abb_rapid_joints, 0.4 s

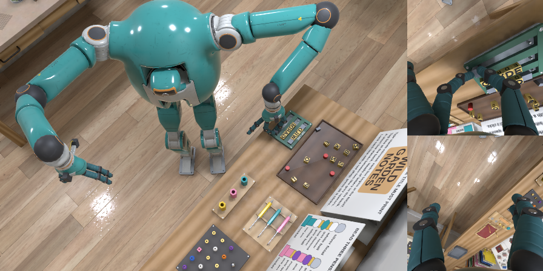R joints 98 55 -59 74 -84 110 132, 529 -228 339, 0 0 -100, 0 100 0, 126, tips 0 -75 146, 12 74 147, -12 74 147. L joints 21 107 -52 141 -120 53 165, 230 403 38, 11 8 -99, -26 96 4, 50, tips 0 12 145, 12 -104 128, -12 -8 146. Torso joints 485. Base. Camera 910 274 1361, -45 -11 -89, 0 99 -12
T_ROB_R: MoveAbsJ [98.2,55.5,-59.2,73.7,-84.1,109.7,131.7], vmax, fine, tool0;
T_ROB_R: g_MoveTo 126.1;
T_ROB_R: Set_thumb [0.0,-74.9,145.6];
T_ROB_R: Set_index [11.5,73.6,146.7];
T_ROB_R: Set_middle [-11.5,73.6,146.7];
T_ROB_L: MoveAbsJ [21.3,107.4,-52.3,141.0,-120.3,52.8,165.0], vmax, fine, tool0;
T_ROB_L: g_MoveTo 50.4;
T_ROB_L: Set_thumb [0.0,11.7,145.1];
T_ROB_L: Set_index [11.5,-103.5,127.9];
T_ROB_L: Set_middle [-11.5,-8.2,146.3];
Set_torso [485.5];
Set_base [0.0,0.0,0.0];

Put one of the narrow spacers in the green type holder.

T_ROB_L: MoveAbsJ [21.8,107.0,-52.3,138.9,-116.0,51.6,161.1], vmax, fine, tool0;
T_ROB_L: g_MoveTo 35.6;
T_ROB_L: Set_thumb [0.0,10.7,144.2];
T_ROB_L: Set_index [11.5,-103.0,128.4];
T_ROB_L: Set_middle [-11.5,-4.2,144.3];
Set_base [0.1,0.2,0.0];
